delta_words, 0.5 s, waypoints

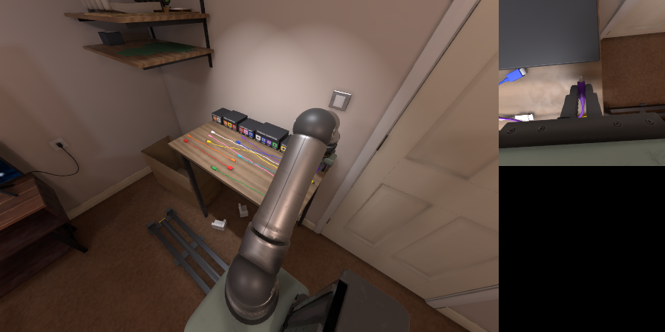R 372 632 629, 11 98 14, 78 0 -63, 11. Base. Camera 684, 0 70 72, 100 0 0

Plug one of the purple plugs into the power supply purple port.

R right 6 down 8 away 8 tipaway 0 close 11
